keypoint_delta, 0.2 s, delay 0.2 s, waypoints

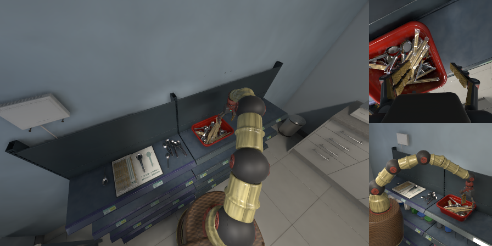R 364 811 738, 2 100 1, 99 -2 14, 110. Base. Camera 957, 0 75 66, 100 0 0

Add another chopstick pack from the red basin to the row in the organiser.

R448507512585508549498482474 B500499500
